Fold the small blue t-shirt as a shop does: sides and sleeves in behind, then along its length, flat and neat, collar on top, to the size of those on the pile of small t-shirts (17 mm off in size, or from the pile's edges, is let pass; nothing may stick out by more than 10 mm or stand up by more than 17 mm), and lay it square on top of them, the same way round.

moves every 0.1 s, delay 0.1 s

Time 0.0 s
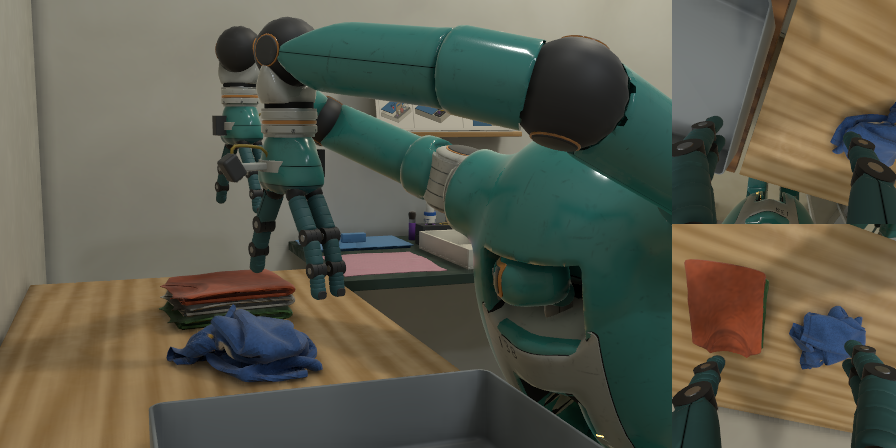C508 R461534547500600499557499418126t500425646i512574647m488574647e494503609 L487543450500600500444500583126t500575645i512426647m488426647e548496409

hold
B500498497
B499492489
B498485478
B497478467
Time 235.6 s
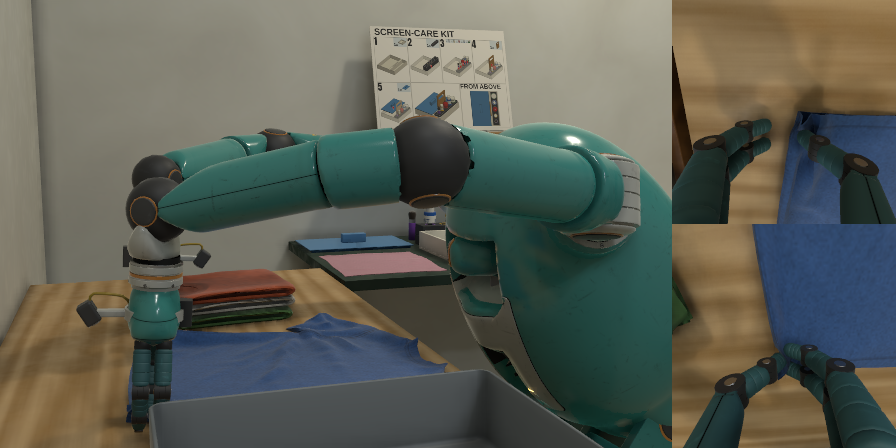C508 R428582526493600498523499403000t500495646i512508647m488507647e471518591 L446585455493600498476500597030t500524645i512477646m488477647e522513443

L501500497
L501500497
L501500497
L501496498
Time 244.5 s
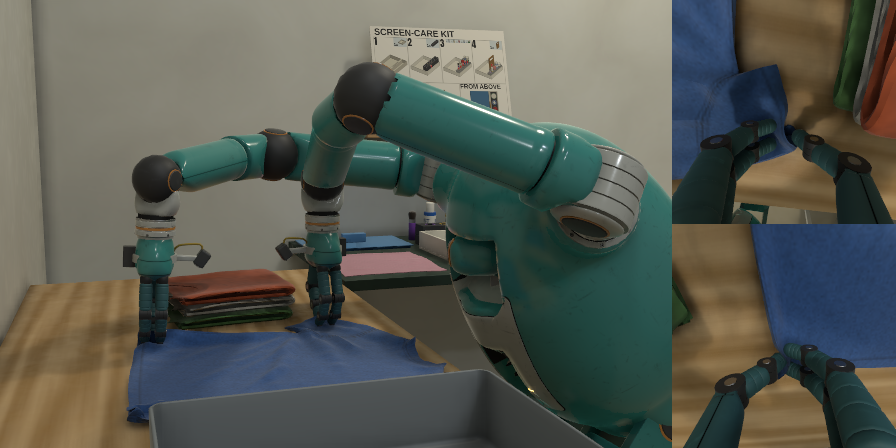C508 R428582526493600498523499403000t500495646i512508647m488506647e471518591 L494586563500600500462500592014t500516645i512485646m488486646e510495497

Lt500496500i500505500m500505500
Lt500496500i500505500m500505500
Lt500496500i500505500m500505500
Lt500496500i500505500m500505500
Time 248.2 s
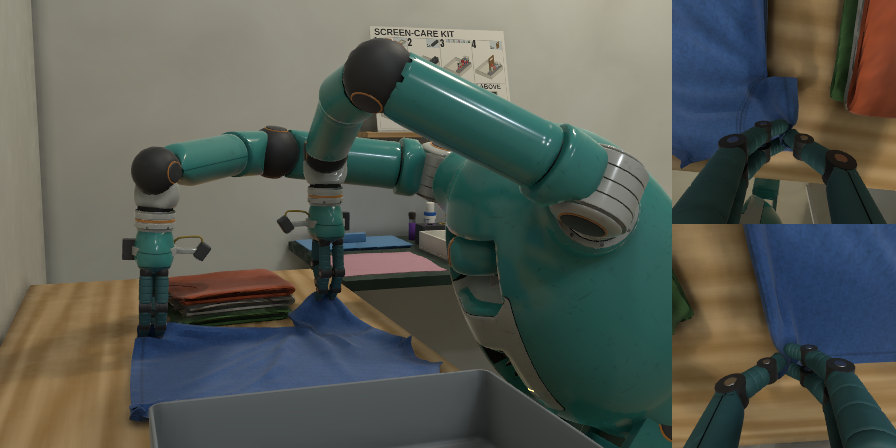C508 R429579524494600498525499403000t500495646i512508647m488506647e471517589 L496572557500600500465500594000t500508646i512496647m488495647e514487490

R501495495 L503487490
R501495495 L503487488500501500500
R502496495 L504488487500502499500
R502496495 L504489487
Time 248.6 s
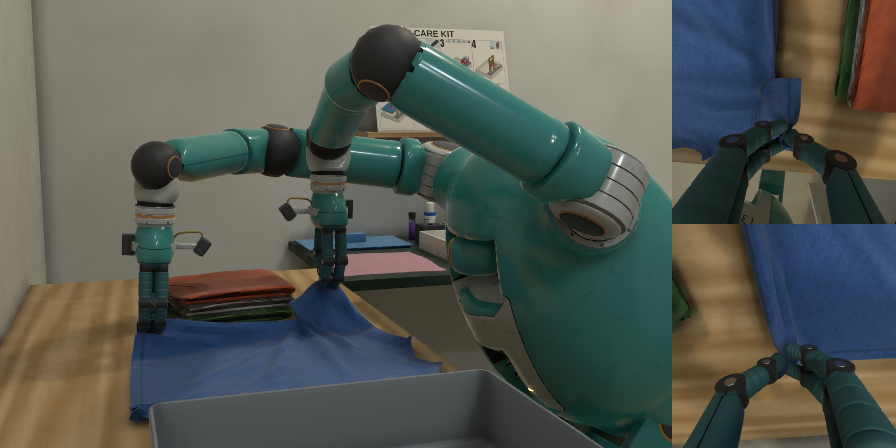C508 R429576521493600498525499403000t500495646i512508647m488506647e472516587 L497567553500600500467500594000t500508646i512496647m488495647e516484484

R501497494 L504491486500501500500
R501497494 L504492485499501500500
R502498493 L504492484499502500500
R502498492 L504493483500502500500
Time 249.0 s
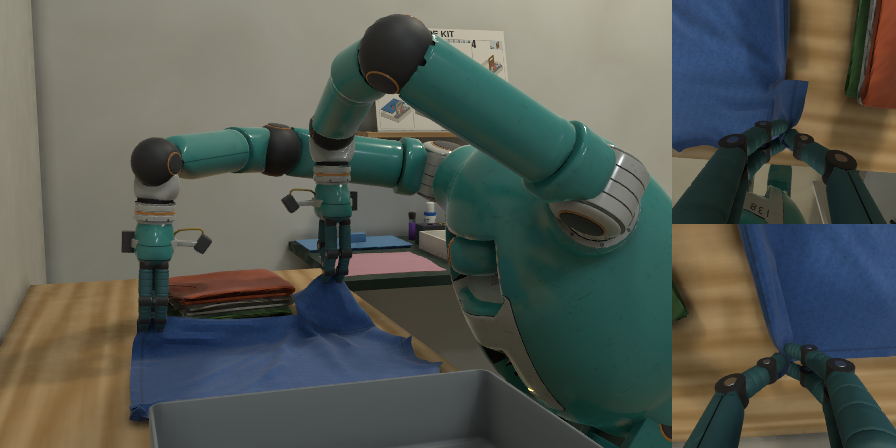C508 R430575519494600498525499403000t500495646i512508647m488506647e472516584 L499563546500600500469500595000t500508646i512496647m488495647e518482478

R502498492 L505494482500502500500
R502497492 L505494480e509495481
R503498492 L505494479500502500500e511494480
R503499491 L506495478
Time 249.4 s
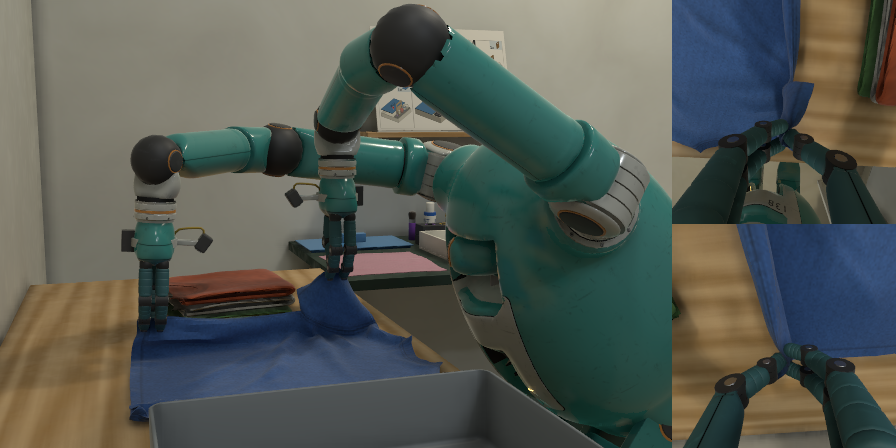C508 R431574515493600498525499403000t500495646i512508647m488506647e473516581 L501561538500600500472500596000t500508646i512496647m488495647e522480470

R502499491 L506497479500502499500
R501499494 L504498487
hold
L500500500499500500500
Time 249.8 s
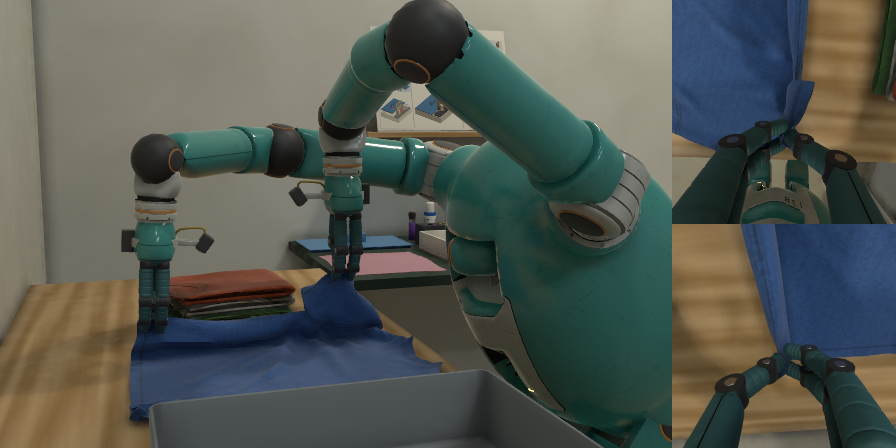C508 R432574513493600498525499403000t500495646i512508647m488506647e474516578 L503560532500600500473500596000t500508646i512496647m488495647e525480464

hold
hold
hold
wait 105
R501500497 L502501492
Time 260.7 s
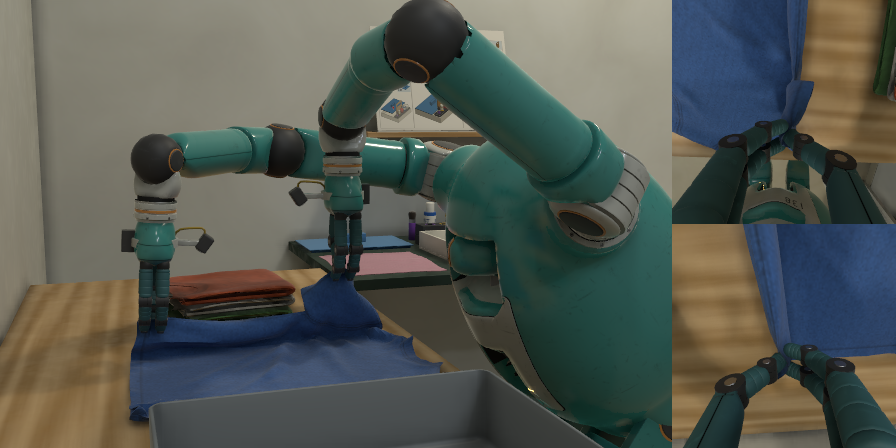C508 R432574513493600498525499403000t500495646i512508647m488506647e474516578 L502560532500600500473501596000t500508646i512496647m488495647e525480464

R502501493500499500500 L504501484500501500500
R503501491 L505502481501502500500
R502501492 L505503482500502500500
R501501494 L505504484500502500500
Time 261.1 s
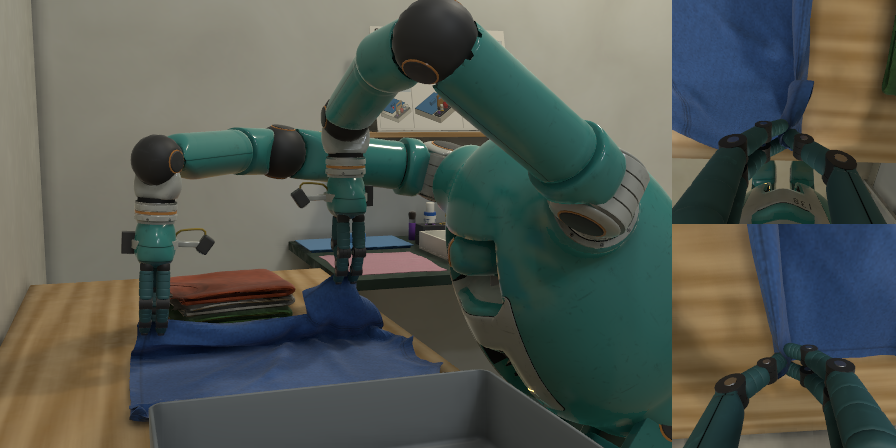C508 R432574510493600498526499403000t500495646i512508647m488506647e475516575 L504560526500600500475500597000t500508646i512496647m488495647e528481457

R501502495500499500500 L504504485500502500500
R502502494 L504504485500502500500
R502503494 L504505486e507500490
R501503495 L503506487499502500500
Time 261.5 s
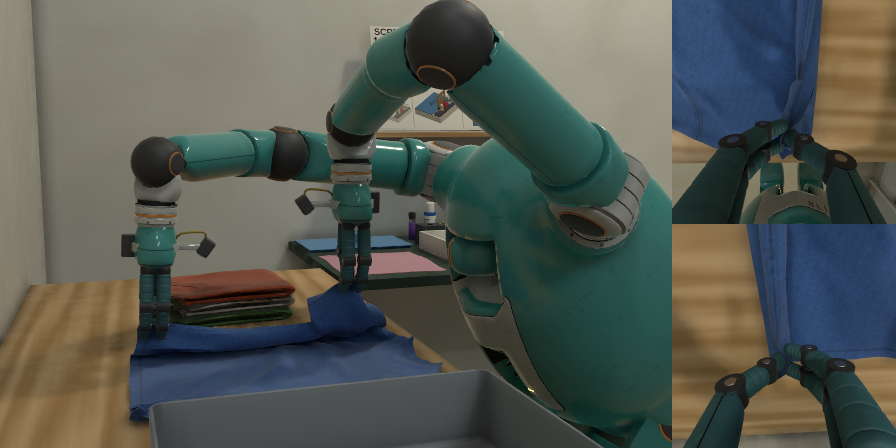C508 R433575508493600498527500404000t500495646i512508647m488506647e476517572 L506562519500600500478500597000t500507646i512496647m488495647e531482451

R501503496500499500500 L503506488
R501503497 L503508488500502500500
R501503497 L503509488
R501504496 L503510489500502500500
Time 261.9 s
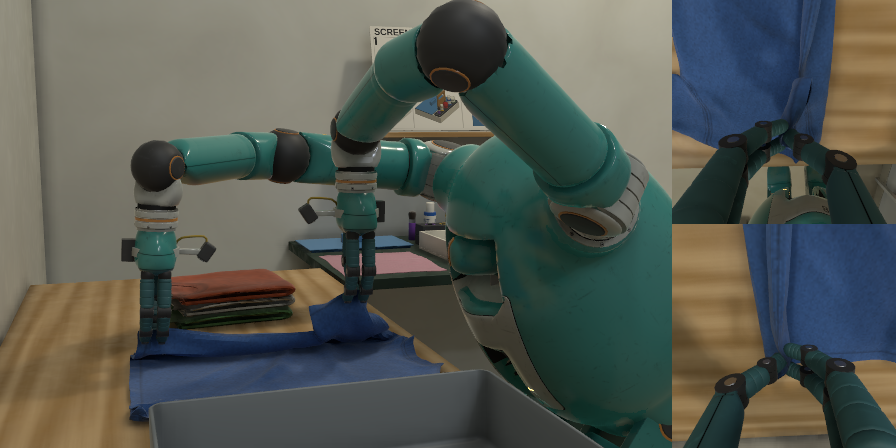C508 R433576506493600498528500404000t500495646i512508647m488506647e477518571 L507565514500600500480500598000t500507646i512496647m488495647e533484447

R501504497500499500500 L503510491
R501504498 L502510492500502500500
R501504498 L502510493
R501504498 L502510494500501500500
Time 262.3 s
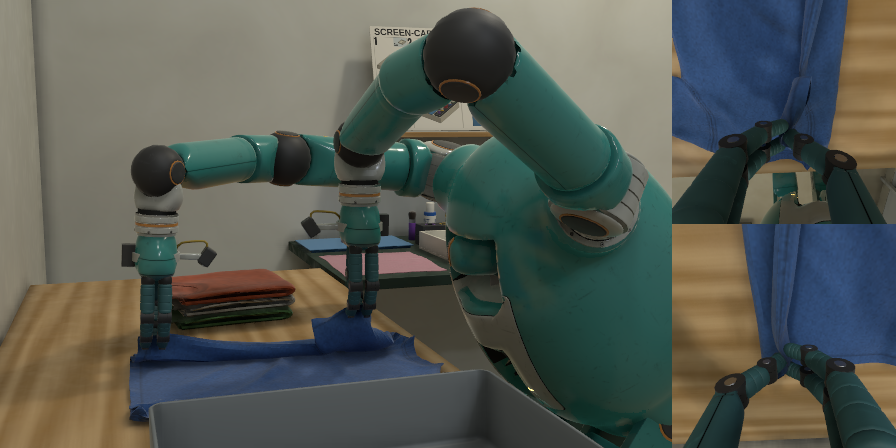C508 R434578505493600498528500404000t500495646i512508647m488506647e477519570 L508569510500600500483500599000t500507646i512496647m488495647e534486444

R500503499 L501511495500501500500
R500504500 L501511496
R500504500 L501510496500501500500
R500504500 L501510497
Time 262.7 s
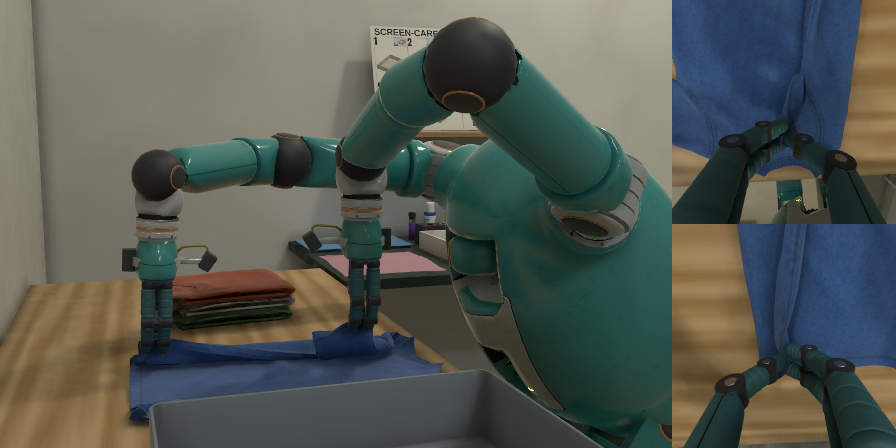C508 R434580504494600498528500404000t500495646i512508647m488506647e477520569 L509574508500600500484500599000t500507646i512496647m488495647e533489443

R500504499 L501510498e498502501
L500507499
hold
hold
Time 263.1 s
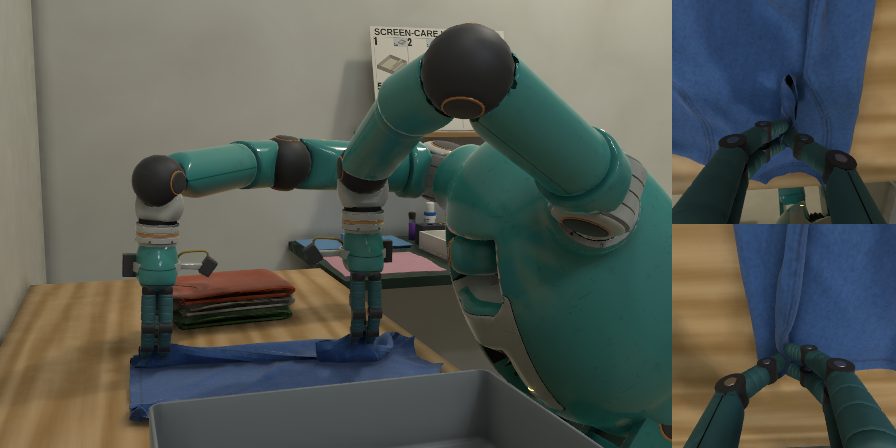C508 R434581504493600498528500404000t500495646i512508647m488506647e477521569 L509577507500600500485500599000t500507646i512496647m488495647e533490443

hold
R500501499502500502500e502496494 L501502496506500502500
R501502497504501504500 L502504493512501504500
R502503495505501505500 L503505491515500505500
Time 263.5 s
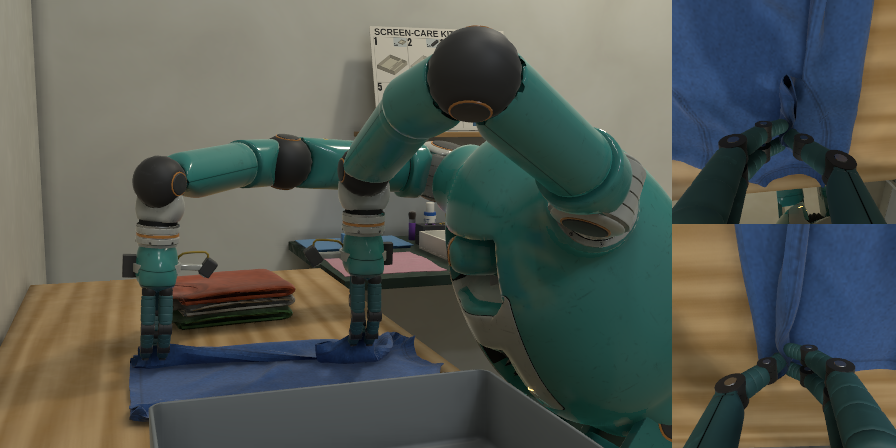C508 R434581504491600500528503404000t500495646i512508647m488506646e478520567 L509578506497600509485491599000t500507646i512496647m488495647e537492437

R502502495505501505500 L503505492515500505500
R501502497505501505500 L502504492515500505500
R501502497505501505500 L502504493515500505500
R501503497505500505500 L502504493513500504500
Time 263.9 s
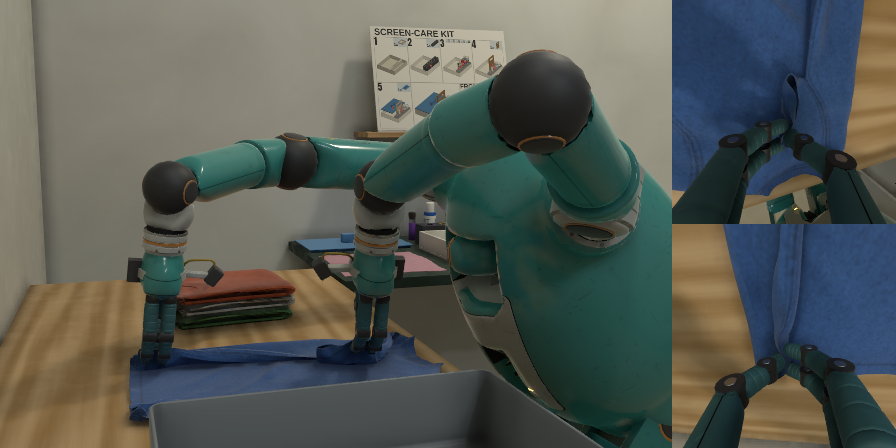C508 R434582502483598508526512404000t500495646i512508647m488506646e481520562 L510580504490595531486468594000t500507646i512496647m488495647e551499424

R502502497504500504500 L502504494512500504500
R502502497504500503500 L501504494511500503500
R501502497504500504500 L501504494511500503500
R501502497504500504500 L501504495511500504500
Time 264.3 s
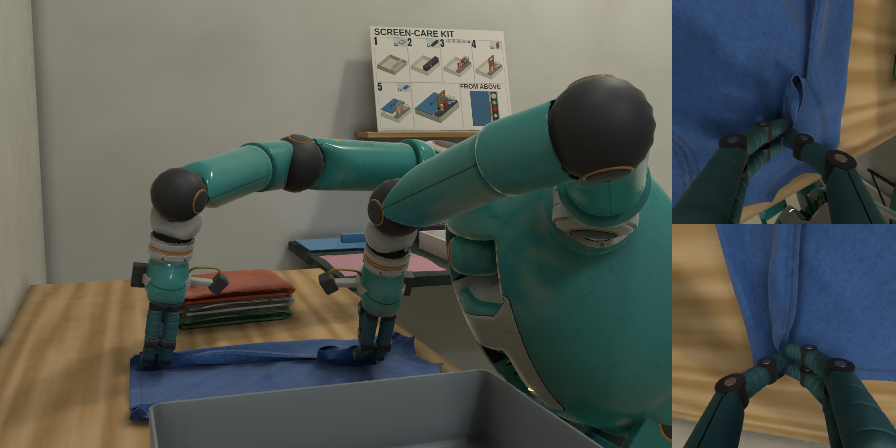C508 R435583501478596514525520405000t500495646i512508647m488506646e483520558 L511581502485588546488452587000t500507646i512496647m488495647e561505418

R501501498504500504500 L502503495511500504500
R501501498504501504500 L502503495511501503500
R501501498503501503500 L501503496510501503500
R500501499502500502500 L500502497507500502500
